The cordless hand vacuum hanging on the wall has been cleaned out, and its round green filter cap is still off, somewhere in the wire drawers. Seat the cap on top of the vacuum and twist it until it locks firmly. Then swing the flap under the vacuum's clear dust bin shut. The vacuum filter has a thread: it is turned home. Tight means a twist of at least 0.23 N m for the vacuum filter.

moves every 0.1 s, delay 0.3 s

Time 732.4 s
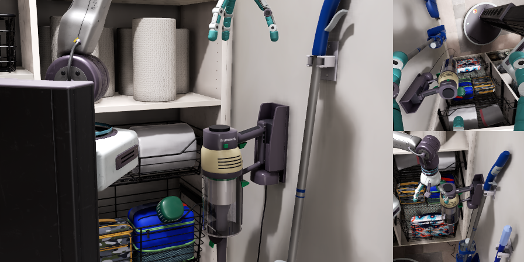C511 R516492469500600500403500525119t500431623i559534623m441534623e460443472

R500500501
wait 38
R504507512500500499500t500503500i497498500m503498500
R507514525500499498500t500505501i494497502m506497502
R509522538500498497500t500516504i480488505m520488505
R509525546501498496500t500503501i495497501m505497501
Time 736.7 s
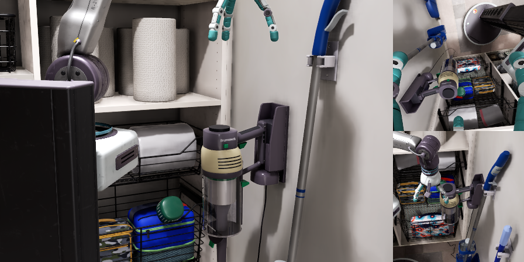C511 R516492470500600500403500525119t500432623i559534623m441534623e460443472

R506528552501498496500t500511502i485491502m515491502
R503528554502498496500t500498499i503502499m497502499
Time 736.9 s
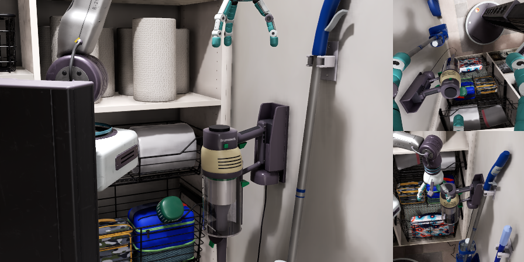C511 R519496477502600500403502524109t500438625i552530625m448530625e461444474

R499528554502498496500t500494498i510506497m490506497
R496528554503498496500t500491497
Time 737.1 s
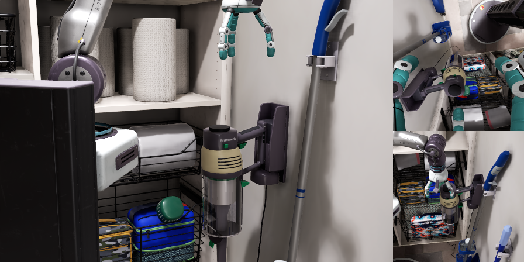C511 R520500485504600501403504523098t500441626i547527627m453527627e461444475

R492528555503498497500
R489527555503498497500
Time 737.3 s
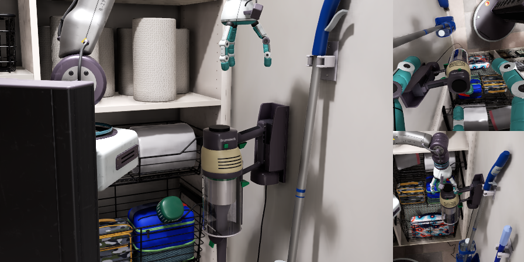C511 R520507498507600502402506521100t500441625i548528626m452528626e462444479

R486526554504498497500
R483526553504498497500
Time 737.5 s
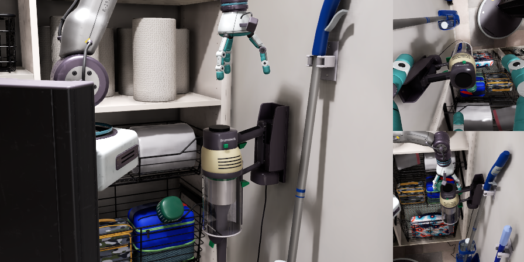C511 R519513508509600504402508520114t500436624i555532624m445532624e463445483

R479527551504499498500
R476528550505499498500
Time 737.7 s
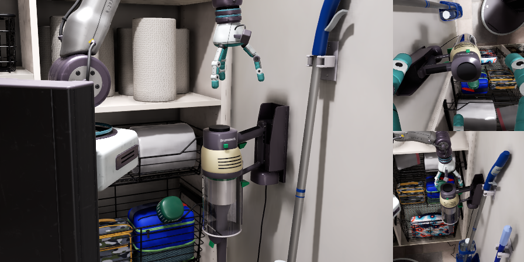C511 R517518519511599506402509519116t500436623i556532624m444532624e464446487

R473531547506501498500
R472534543506503499500
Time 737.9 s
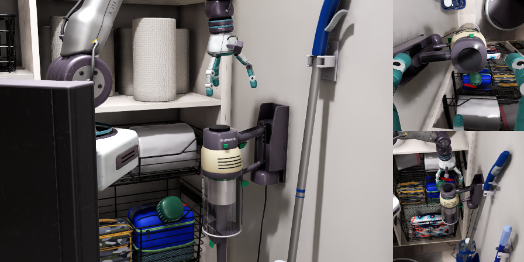C511 R514522526512599508402510518116t500435623i556532624m444532624e464446489

R471537538507505499500
R471540534509507499500
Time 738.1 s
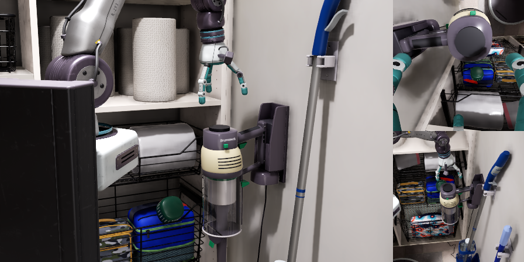C511 R509530538513598513402511518116t500435623i556532624m444532624e464448495

R471544529510510500500
R472548525511513501500
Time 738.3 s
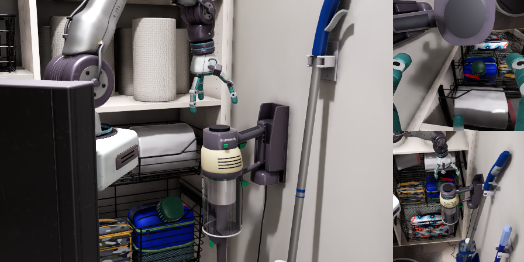C511 R505535544514598515403510521116t500435623i556532624m444532624e464449498

R475550520512515502500
R478551515513516502500
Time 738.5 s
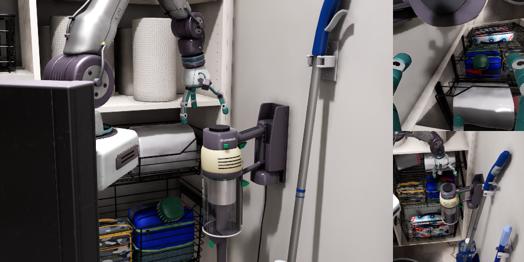C511 R499544551516597520404510526116t500435623i556532624m444532624e464451502

R481550511513516503500
R484548507512516504500
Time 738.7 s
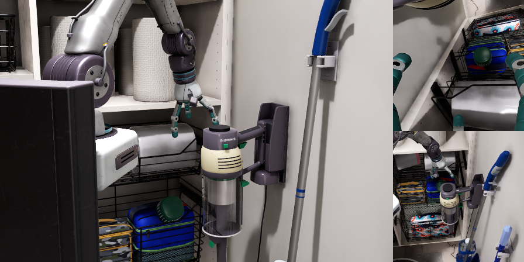C511 R493556556517595527408506539116t500435623i556532624m444532624e465456511

R487547505512516504500
R488547504512516505500
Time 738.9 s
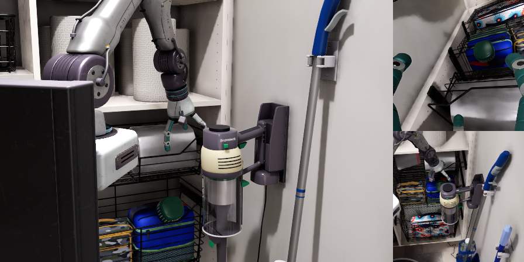C511 R489566559519592533413501549116t500435623i556532624m444532624e466462518

R488547504513516506500
R488546505513516506500
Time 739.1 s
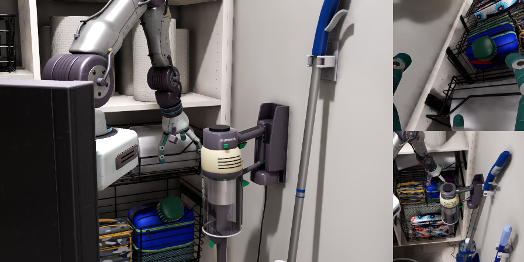C511 R487576560521590538419494558116t500435623i556532624m444532624e468469524

R488544508513514507500
R488543511513513507500
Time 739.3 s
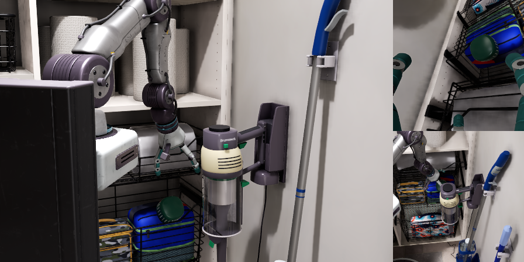C511 R485585561522587543426486566116t500435623i556532624m444532624e469478530

R487540517514512508500
R487537522515511508500
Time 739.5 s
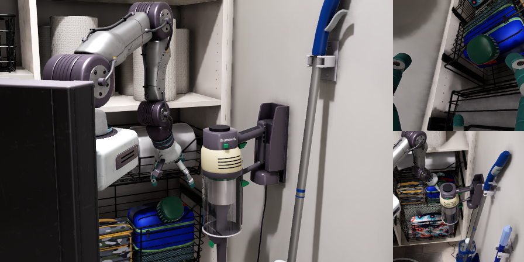C511 R482594563523584549434477572116t500435623i556532624m444532624e470489535

R487532525514510508500
R487527524512508508500
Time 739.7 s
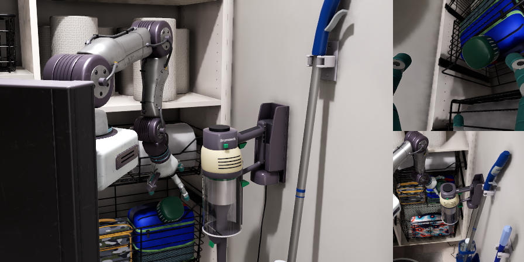C511 R480603566523581554442467575116t500435623i556532624m444532624e469500539

R489521521510506507500
R491515516507504505500
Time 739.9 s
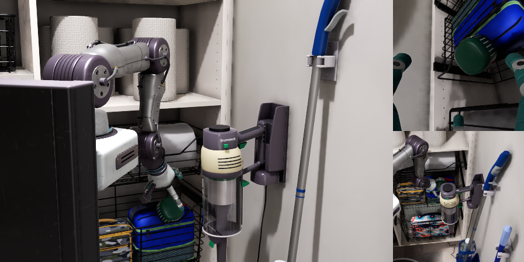C511 R477610572523576560450456575116t500435623i556532624m444532624e466509541

R495508508504502503500
hold
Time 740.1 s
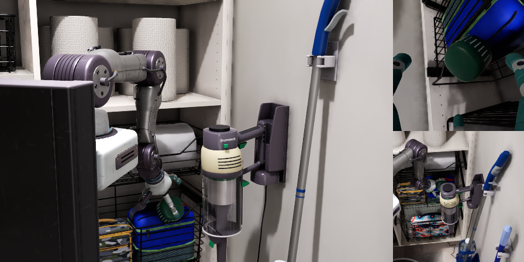C511 R475614575522574564455450574116t500435623i556532624m444532624e465512542

hold
R500499499
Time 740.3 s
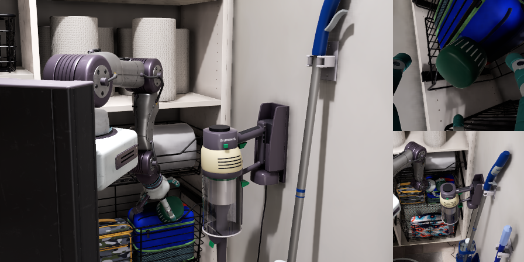C511 R474617579521572566458445572116t500435623i556532624m444532624e463518543

hold
hold
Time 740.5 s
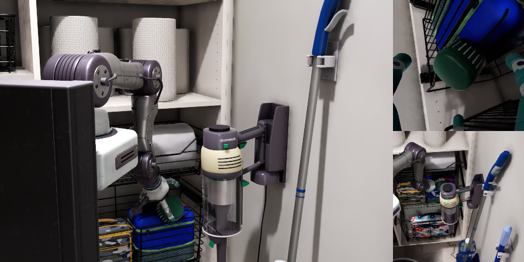C511 R473617579521571567458445572116t500435623i556532624m444532624e462518543

hold
R502499498
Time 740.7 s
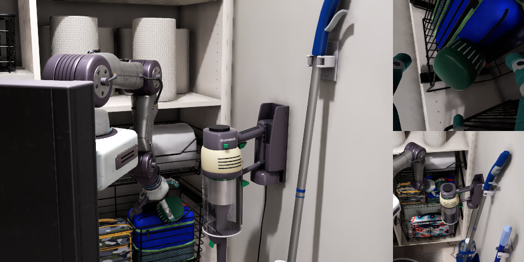C511 R473617579521571567458445572116t500435623i556532624m444532624e462518543

hold
hold
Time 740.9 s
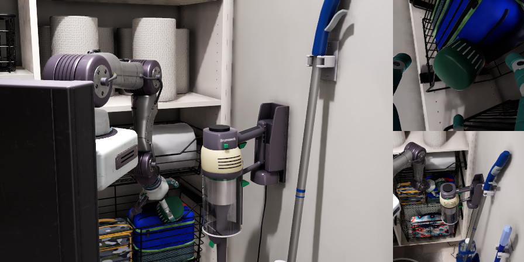C511 R473617579521571567458445572116t500435623i556532624m444532624e462518543

hold
hold
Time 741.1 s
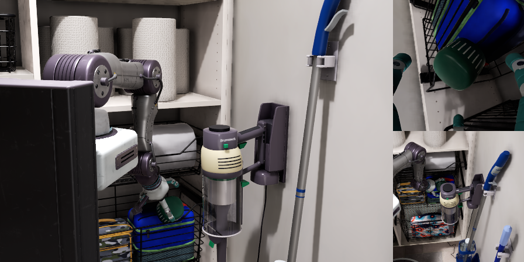C511 R474616579521571567458445572116t500435623i556532624m444532624e463518543

hold
hold
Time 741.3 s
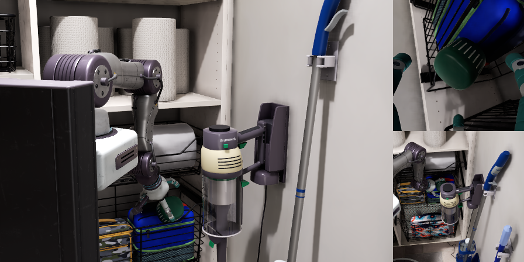C511 R474616579521571567458445572116t500435623i556532624m444532624e463518543

hold
hold
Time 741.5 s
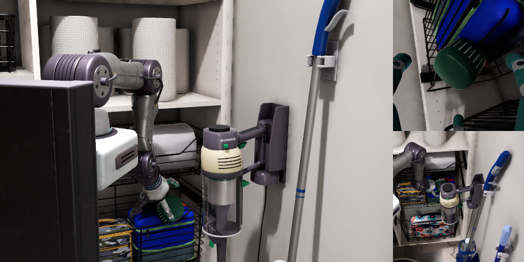C511 R474616579521571567458445572116t500435623i556532624m444532624e463518543

hold
hold
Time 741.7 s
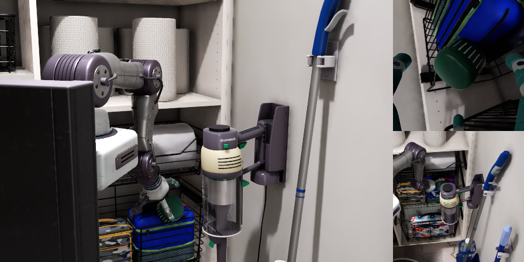C511 R474616579521571567458445572116t500435623i556532624m444532624e463518543

hold
hold
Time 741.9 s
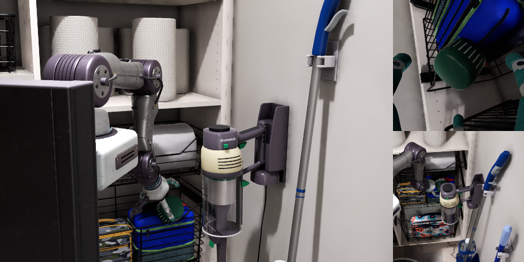C511 R474616579521571567458445572116t500435623i556532624m444532624e463518543

hold
R503506507502502502500t500506500i496498500m503498500
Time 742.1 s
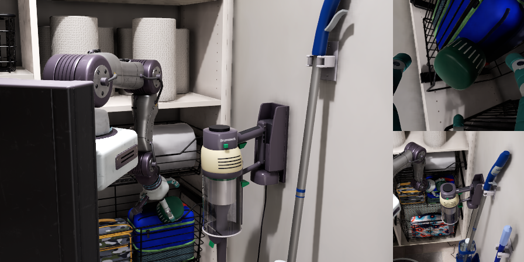C511 R474616579521571567458445572116t500435623i556532624m444532624e463518543

R506513514504505504500
R508518519504505504500m503498500
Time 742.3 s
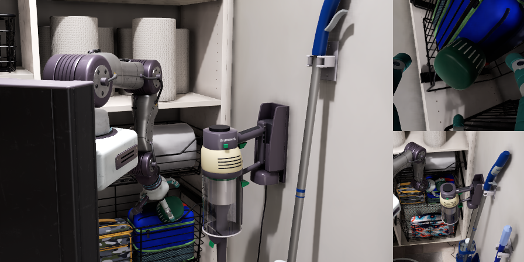C511 R474616579521571567458445572116t500435623i556532624m444532624e463518543

R508518519502503503500t500502500i497498500m503498500
R506515517i497498500m503498500
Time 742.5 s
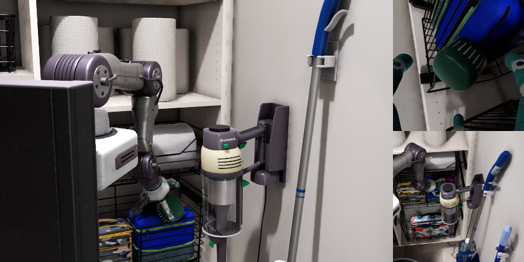C511 R474618581521571567461443572111t500439623i554531624m446531624e463519543

R505511513m503498499
R503506507t500497500i497498500m503498500
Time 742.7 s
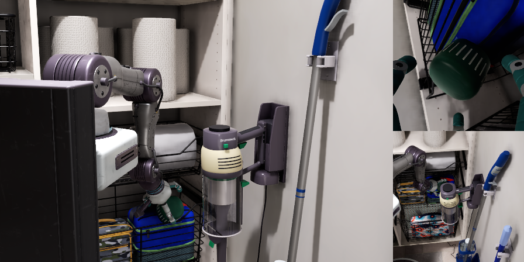C511 R476622585522570568465440572107t500441623i552530624m447530624e463524542

Ri497498500m503498500
Rt500497500m504498500
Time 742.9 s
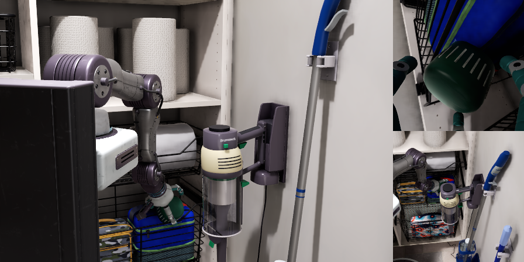C511 R477625589522570568465440572102t500442623i550529624m450529624e462529542

Ri497498500
Ri497498500m504498500
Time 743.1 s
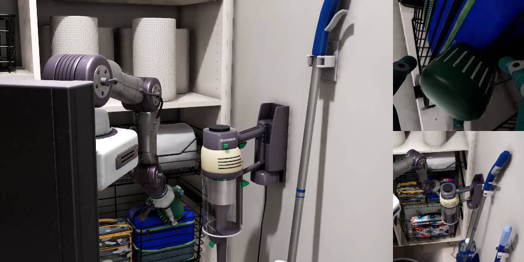C511 R477626590522570568465440572101t500440623i548528624m452528623e462529541

Ri497498500m504498500
Ri497498500m504498500
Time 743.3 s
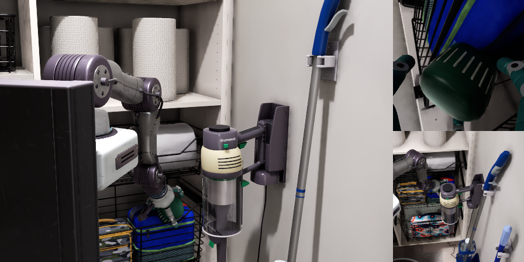C511 R477626590522570568465440572100t500439623i547527624m454527623e462529541

Ri497498500m504498500
Ri501500500m504498500
